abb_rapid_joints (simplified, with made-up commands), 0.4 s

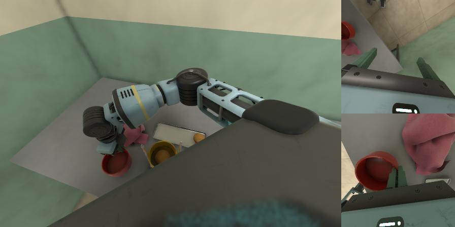R joints 99 3 -96 89 80 -83 -149, 415 64 85, 0 1 -100, 83 -56 -1, 3. L joints 30 111 4 120 116 -92 29, 331 436 344, 0 0 -100, 0 100 0, 110. Torso joints 462. Base. Head -29 52. Camera 145 -36 573, 54 -30 -78, -48 -88 0
T_ROB_R: MoveAbsJ [99.0,3.0,-96.4,89.0,79.7,-82.7,-148.6], v10, fine, tool0;
T_ROB_R: g_MoveTo 3.4;
T_ROB_L: MoveAbsJ [30.4,111.5,3.8,119.9,115.8,-92.2,29.0], v10, fine, tool0;
T_ROB_L: g_MoveTo 110.0;
Set_torso [462.1];
Set_base [0.0,0.0,0.0];
Set_head [-28.7,51.6];

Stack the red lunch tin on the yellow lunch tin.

T_ROB_R: MoveAbsJ [107.3,6.5,-89.5,96.6,88.2,-90.0,-147.9], v300, fine, tool0;
T_ROB_R: g_MoveTo 0.0;
T_ROB_L: MoveAbsJ [30.4,111.4,3.8,119.9,115.8,-92.2,29.0], v10, fine, tool0;
Set_base [-0.2,-0.1,0.0];
